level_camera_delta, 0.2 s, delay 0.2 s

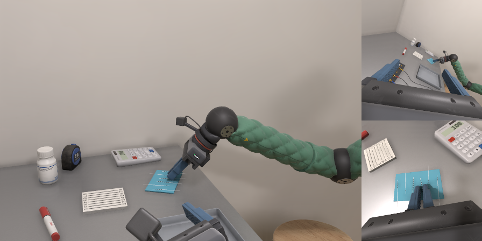R -25 496 1015, -65 76 5, 7 0 100, 8. L -40 297 434, -37 17 91, 87 -28 41, 110. Camera 516, 0 31 95, 100 0 0

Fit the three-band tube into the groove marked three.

R500501500500500500497 L500500500500500500500
